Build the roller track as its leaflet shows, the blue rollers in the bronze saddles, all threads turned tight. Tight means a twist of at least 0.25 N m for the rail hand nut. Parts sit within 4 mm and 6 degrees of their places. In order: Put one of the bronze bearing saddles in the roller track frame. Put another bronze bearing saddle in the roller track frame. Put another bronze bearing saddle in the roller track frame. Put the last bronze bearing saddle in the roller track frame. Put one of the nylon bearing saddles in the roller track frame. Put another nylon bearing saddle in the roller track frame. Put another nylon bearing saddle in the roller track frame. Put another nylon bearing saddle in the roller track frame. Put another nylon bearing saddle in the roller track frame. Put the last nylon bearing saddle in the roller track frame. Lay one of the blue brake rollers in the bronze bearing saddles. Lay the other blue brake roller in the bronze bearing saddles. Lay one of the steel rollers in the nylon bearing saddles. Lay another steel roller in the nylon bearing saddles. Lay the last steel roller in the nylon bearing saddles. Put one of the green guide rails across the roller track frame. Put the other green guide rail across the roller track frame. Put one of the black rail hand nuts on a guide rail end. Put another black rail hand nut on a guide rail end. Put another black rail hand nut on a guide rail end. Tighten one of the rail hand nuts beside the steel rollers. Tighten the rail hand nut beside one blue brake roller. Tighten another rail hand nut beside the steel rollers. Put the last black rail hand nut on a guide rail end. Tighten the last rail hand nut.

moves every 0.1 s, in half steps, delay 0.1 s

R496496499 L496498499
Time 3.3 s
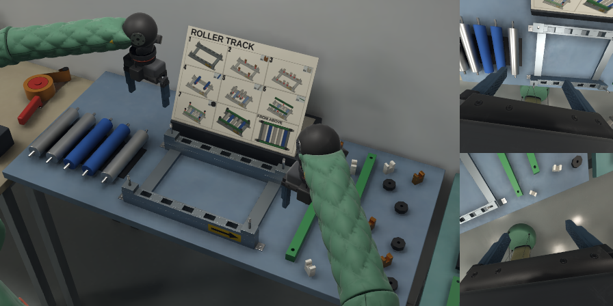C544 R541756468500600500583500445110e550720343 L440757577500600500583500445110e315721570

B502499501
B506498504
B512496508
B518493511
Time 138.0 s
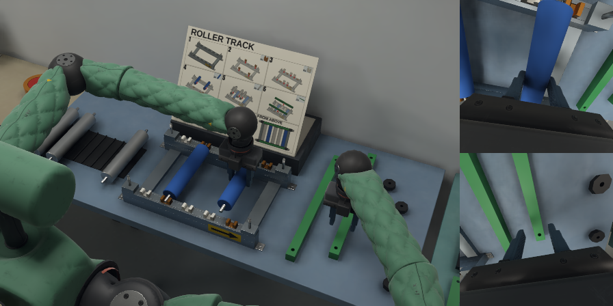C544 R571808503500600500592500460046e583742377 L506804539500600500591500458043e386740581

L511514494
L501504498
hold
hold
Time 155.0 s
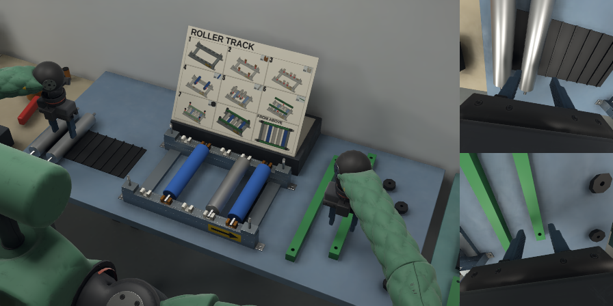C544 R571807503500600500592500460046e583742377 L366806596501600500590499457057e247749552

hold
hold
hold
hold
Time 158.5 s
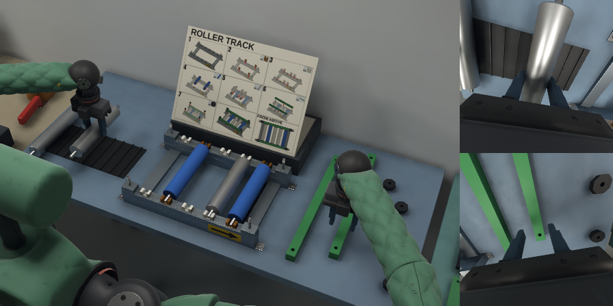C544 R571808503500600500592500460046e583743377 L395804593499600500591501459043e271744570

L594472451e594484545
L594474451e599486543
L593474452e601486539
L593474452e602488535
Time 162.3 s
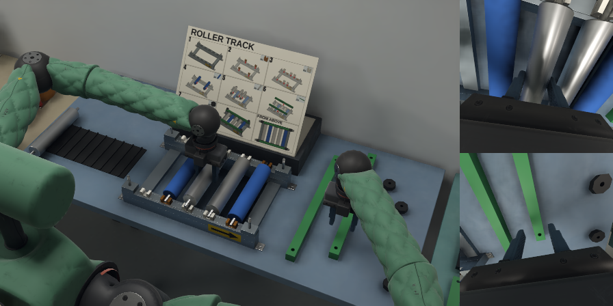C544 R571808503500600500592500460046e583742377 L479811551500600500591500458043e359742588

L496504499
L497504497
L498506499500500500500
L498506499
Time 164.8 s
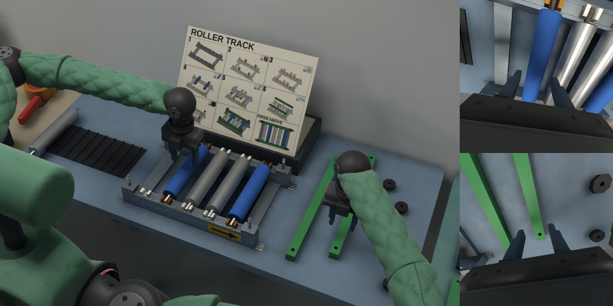C544 R571808503500600500592500460046e583742377 L461801559500600500591500458057e338738588

L395504539e399510489
L397504540500500500500e399512485
L394504543e392514480
L392502542e396512475
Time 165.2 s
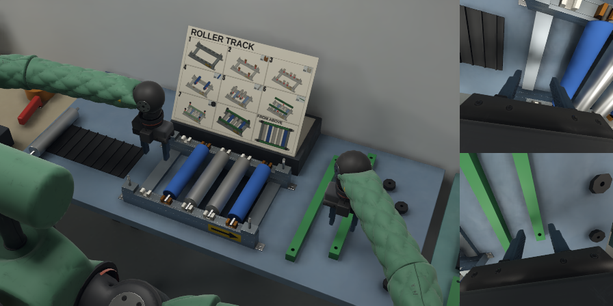C544 R571808503500600500592500460046e583743377 L439802567500600500591500458057e314740586

L394502541
L398502538
L397504540
L394504541e404512459
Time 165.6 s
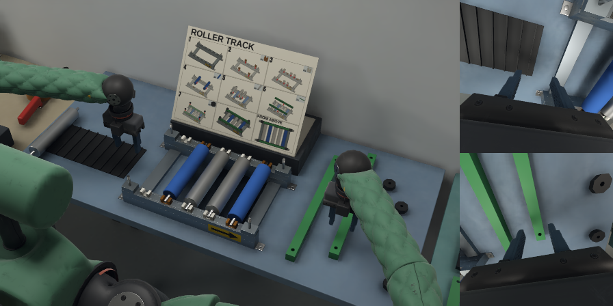C544 R571808503500600500592500460046e583742377 L417803576500600500591500458057e291742579

L397504540500502500500e416508457
L397502540e419508454
L397504540
L397502540
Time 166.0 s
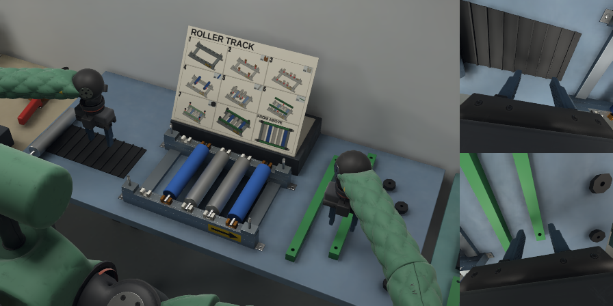C544 R571808503500600500592500460046e583743377 L395805585501600500590500457057e269744569

L394504541
L396504541
L394504541e437508446
Re501496513 L397504540e442506450
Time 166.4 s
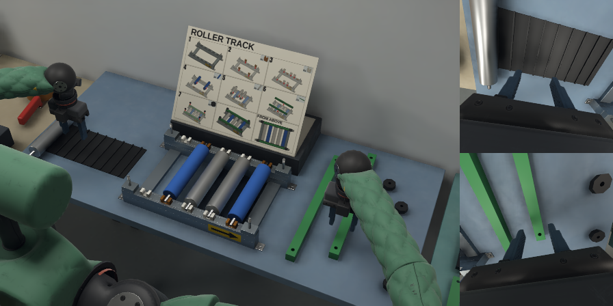C544 R571808503500600500592500460046e583743377 L374806594501600500590499457057e252748556

L399502538e448508450
L408502533
L430502527
L457500516
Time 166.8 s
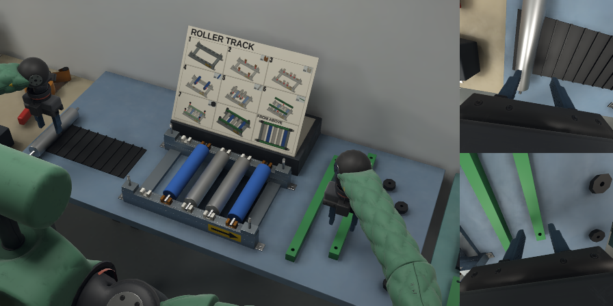C544 R571808503500600500592500460046e583742377 L353807602501600500590499457057e240749544

L483498506
hold
hold
hold
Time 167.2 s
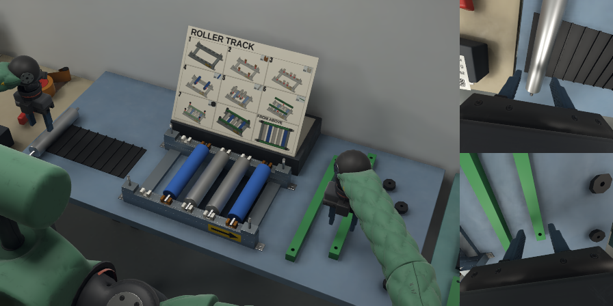C544 R571808503500600500592500460046e583742378 L347807605500600500590500457057e237750541

hold
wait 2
L501498498
hold
hold
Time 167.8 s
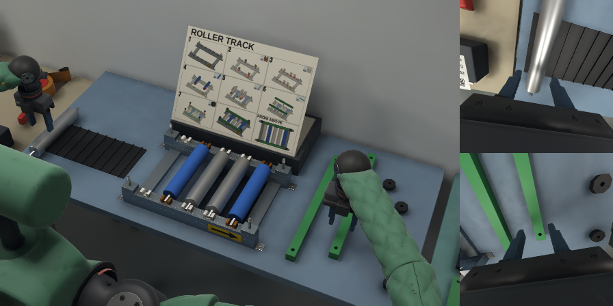C544 R571808503500600500592500460046e583742378 L348807604500600500590500457057e237750541

hold
L511512521
L525528542
L527542542500498500500
L518548531500498500500
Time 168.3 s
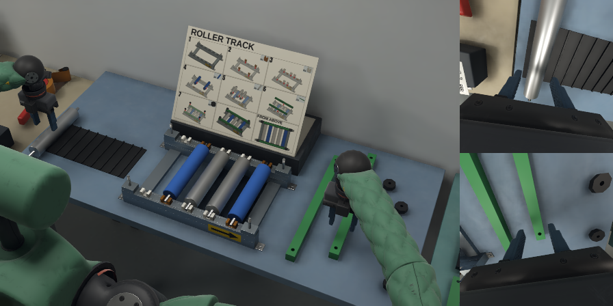C544 R571808503500600500592500460046e583742377 L350810609500600500590500457057e241750545

L509546516
L501540503
L499526497
L499512497
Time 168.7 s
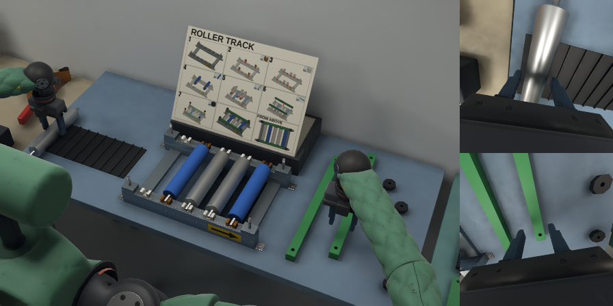C544 R571808503500600500592500460046e583742377 L353820613500600500591500458057e244752549

hold
hold
L498496499500500500460
L498496499500500500460
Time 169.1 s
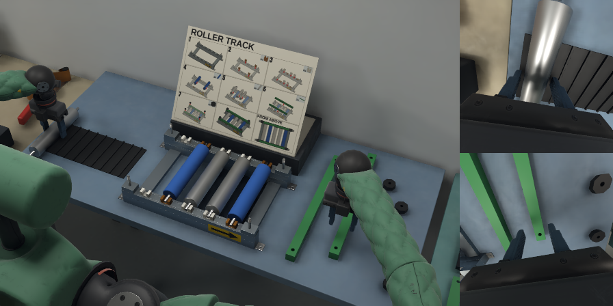C544 R571808503500600500592500460046e583742377 L353822613500600500591500458057e244753549

L499498497500500500460
L499498497500500500460
L501498498500500500490
L501498498500500500490
R501498503 L501494496500500500490
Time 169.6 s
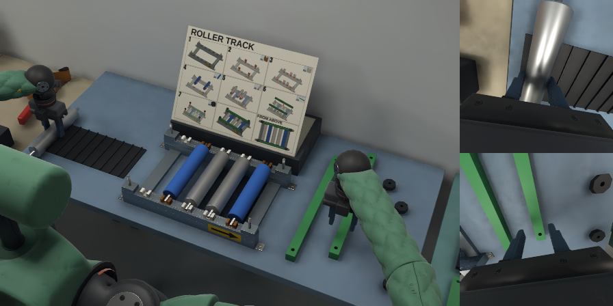C544 R571808503500600500592500460046e583742377 L353822613500600500591500458043e244753549

R509504521 L509474493e513488511
R519512544 L525452486
R529518565 L553448473
R534522578 L580456460
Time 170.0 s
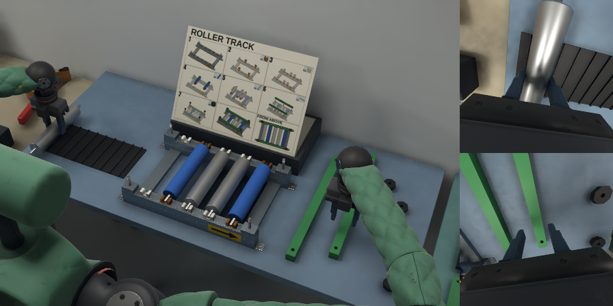C544 R574810510500600500592500460046e584741383 L356817612500600500591500458043e245751550

R538524585e504482600 L591464454
R539524583e502484601 L592468450e562486550
R536522580e499490598 L592470452e566484551
R531524570e498498589 L592470452e570484551
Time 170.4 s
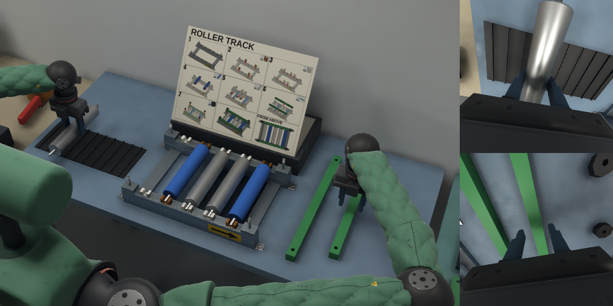C544 R582815528500600499592500460046e585738401 L375811602500600500591500458043e255749559

R522526549e497504569 L594470451e576486553
R510526523e497508546 L592472452e577486551
R503518508 L592472450e581488551
R500508500503500499460 L592470450e590484550
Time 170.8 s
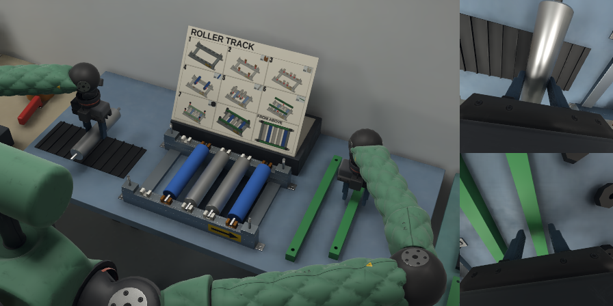C544 R586821537500600500592500460046e584738412 L395806592500600500591500458043e269745568

R499502497503500499460 L592472452e593484547
R499498497500500500460 L591472454e590486543
R498496499500500500464 L590472455e594488540
L591472454e603484538
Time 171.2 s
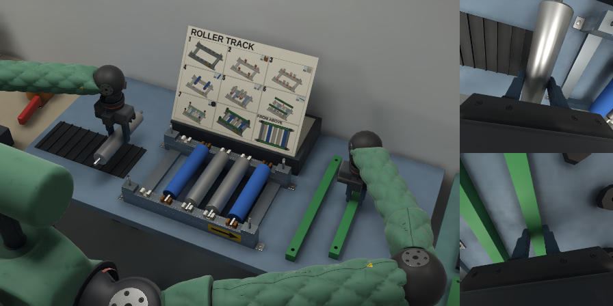C544 R586822537500600500592500460026e584738413 L415801582500600500591500458043e286741577

L589474453e601484533
L592472452501502498500e604486530
L590480451e606494526
L586492454e601496522
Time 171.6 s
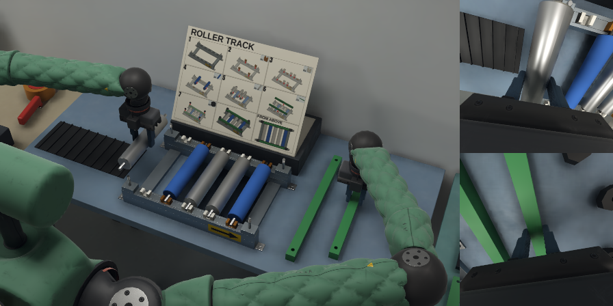C544 R586823537500600501592500460026e584738413 L435796572500600500591500457043e306737584

L568524464e588514517
L549550474e568528513
L522556487
L504542495
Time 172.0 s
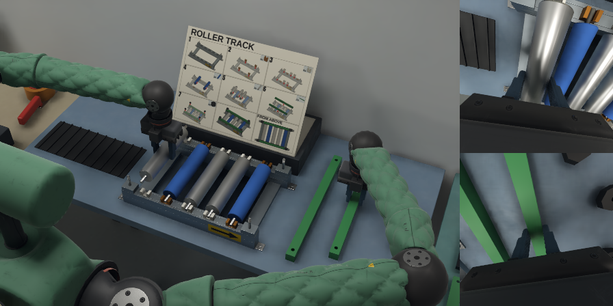C544 R586823537500600501592500460026e584738413 L449803565500600500590500457043e323738587

L496522499
L496506499
hold
hold
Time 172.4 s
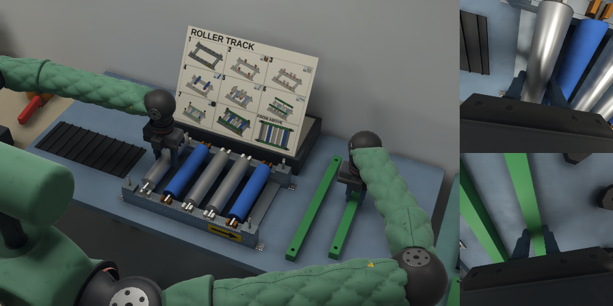C544 R586823537500600501592500460026e584738413 L449808565500600500590500457043e325742588

hold
hold
L496496500
hold
hold
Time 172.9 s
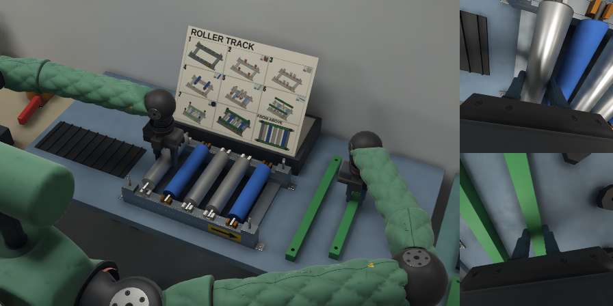C544 R586823537500600501592500460026e584738413 L449809566500600500590500457043e325742588

L496494499
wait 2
L497498501
L497504501500498500500
L498506499
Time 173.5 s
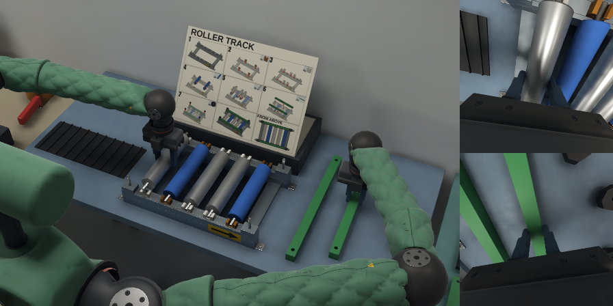C544 R586823537500600501592500460026e584738413 L449809566500600500591500458043e324742588

L498506499
L496506499
L496506499
L496506499
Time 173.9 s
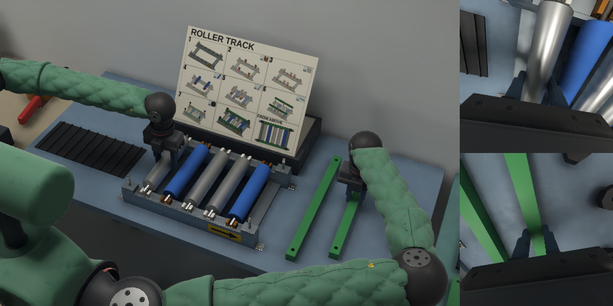C544 R586823537500600501592500460026e584738413 L449812566500600500591500458043e325743588

L498506499
L498506499
L498506499
hold
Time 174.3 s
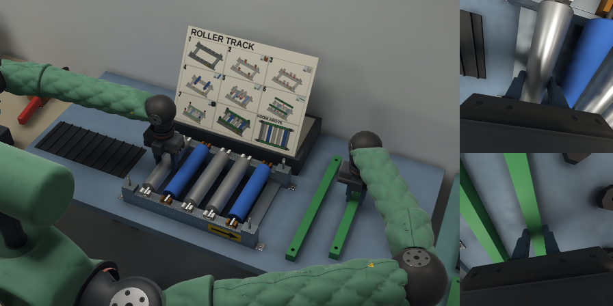C544 R586823537500600501592500460026e584738413 L449814566500600500591500458043e325745588

L496494499
hold
L498494499
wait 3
L498498499500500500511
hold
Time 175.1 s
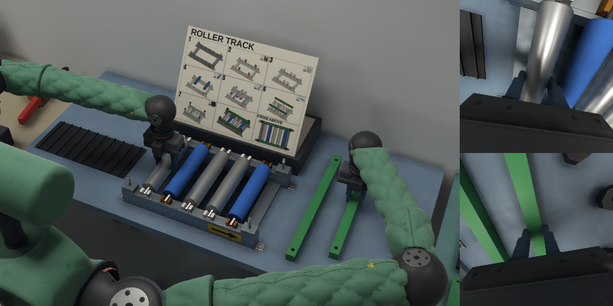C544 R586823537500600501592500460026e584738413 L449814566500600500591500458043e325745588

hold
hold
R496488499 L496492499
R494462500 L496466499
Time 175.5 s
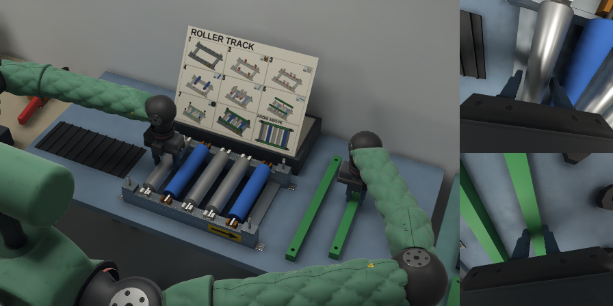C544 R586823537500600501592500460026e584738413 L449814566500600500591500458054e325745588

R489432502500502500500 L494440500
R474416505500506500500 L481430504500496500500
R460420510500514500500e494476526 L469438509500488500497
R444438517500526500500e493474536 L457456518500476500500
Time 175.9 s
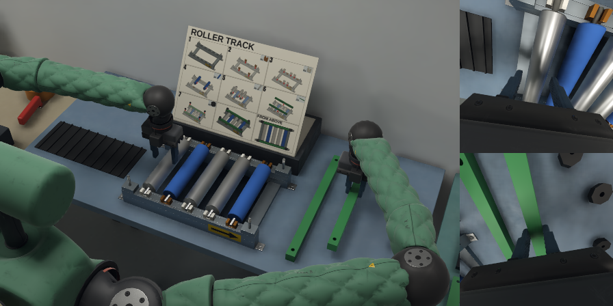C544 R584812538500600501591500458026e584735412 L448804566500600500591500459054e323741588

R436452522500534500500e492474538 L451472522500468500500
R429464524500536500500 L443482525498464499500
R422466526500538500500 L436486527500462500500
R420470525500538500500 L433488528500462500500e439498485
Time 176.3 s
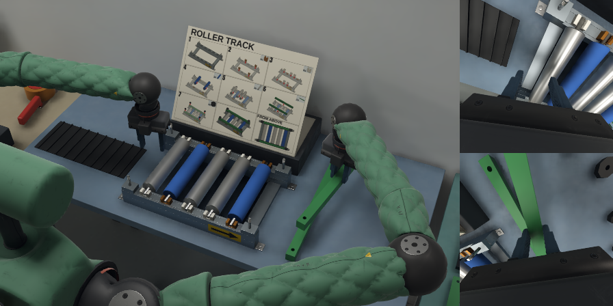C544 R571802543500600501579500438026e583730416 L438798571500600500598500479051e312738585

R419472527500538500500 L433488528500464500500e446496484
R418472529500538500500 L433486528500462500500
R419474531500538500500e483476562 L433488528500462500500
R418476535502538501500e480478567 L435488529500462500500
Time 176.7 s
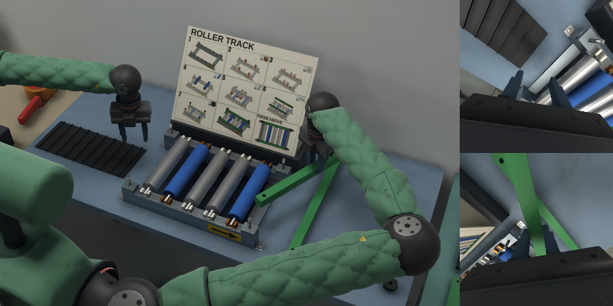C544 R555797548501600500558500418026e581725425 L424796577500600500600500507051e298737581

R415476538502538501500e477476570 L435488531500462500500
R415478538500538500500e476480574 L433488528500462500500
R415480538500538500500e473480575 L434490526500464500500
R415480538500538500500e470480578 L433488528500462500500
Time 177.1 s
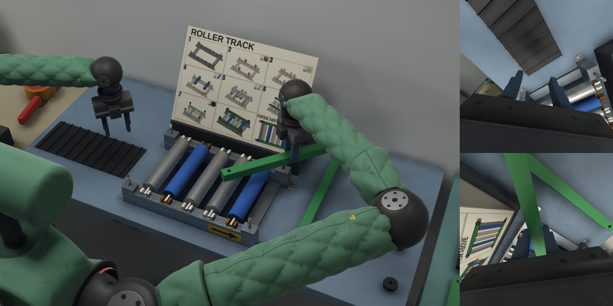C544 R538793556501600500532500405026e577720436 L411794584501600500594499534051e284737576

R419482537500538500500e467478575 L435488529500462500500
R420482540502538501500e464482576 L435486529500462500500
R421482538502538501500e462482576 L436486527500464500500
R421482538502538501500e460482575 L436486527500464500500
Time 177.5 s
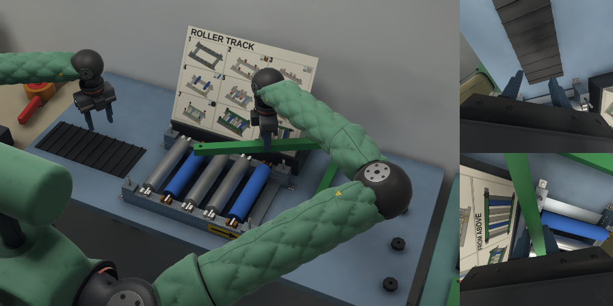C544 R520790565501600500504500400026e570714450 L397792590501600500581499558051e272738569

R422482536500538500500e458484576 L439488526501464503500
R420482536500538500500e454484574 L449490521501468503500
R426488536502536501500e454486570 L464490516500478500500
R437502531502532501500e457494567 L480492507500488500500
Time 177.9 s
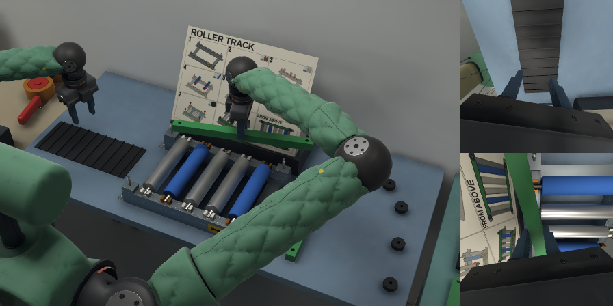C544 R503787573501600500475500403026e562709463 L385790596500600500564500577051e262739563

R453516523499524502500
R472532511499514502500
R490536503
R499522497 L501496496
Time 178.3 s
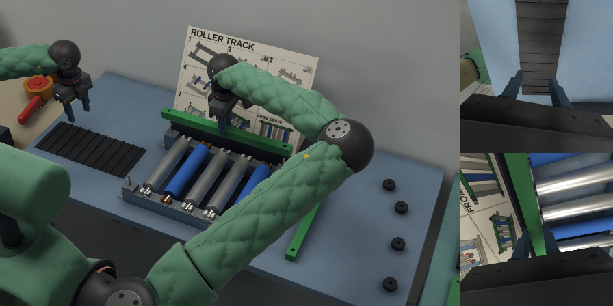C544 R492791579500600500457500410026e556708472 L382789597500600500560500580051e260739562

R500506496
hold
hold
R501496498
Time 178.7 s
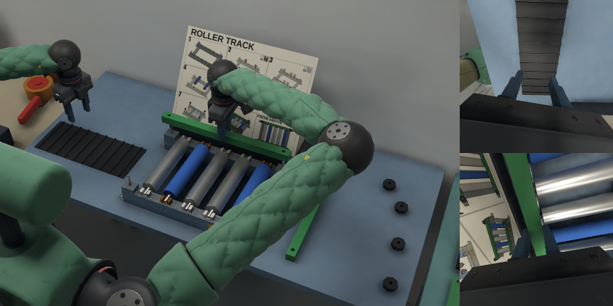C544 R492794579500600500457500409026e556710473 L382789597500600500560500580051e260739562

hold
hold
hold
R502496494 L502496494
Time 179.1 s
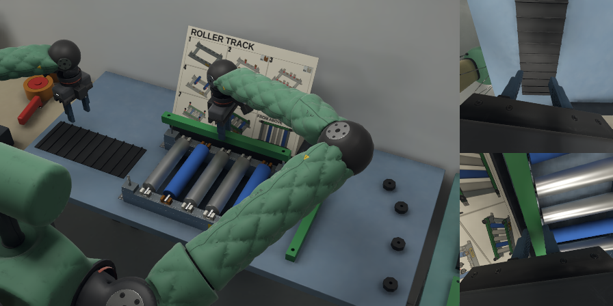C544 R492795579500600500458500409026e556710473 L382789597500600500560500580051e260739562

R505496493 L504496495
L504496495
hold
hold
